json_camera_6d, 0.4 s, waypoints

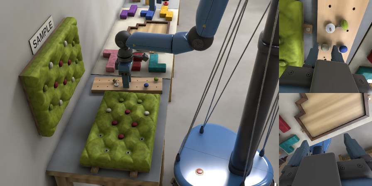R 88 -482 1658, 3 78 63, 40 -59 71, 94. L -58 -48 1400, 3 78 63, 15 -63 77, 36. Base. Camera 886, -3 -78 -63
{"right": {"position": [0.088, -0.482, 1.658], "rotation": [-0.917, -0.226, 0.328, 0.397, -0.586, 0.707], "gripper": 0.094}, "left": {"position": [-0.058, -0.048, 1.400], "rotation": [-0.989, -0.068, 0.135, 0.147, -0.627, 0.765], "gripper": 0.036}, "base": [0.000, 0.000, 0.000]}

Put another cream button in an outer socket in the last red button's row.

{"right": {"position": [0.088, -0.482, 1.658], "rotation": [-0.917, -0.226, 0.328, 0.397, -0.586, 0.707], "gripper": 0.094}, "left": {"position": [-0.057, -0.045, 1.403], "rotation": [-0.988, -0.071, 0.136, 0.150, -0.629, 0.763], "gripper": 0.000}, "base": [0.000, 0.000, 0.000]}
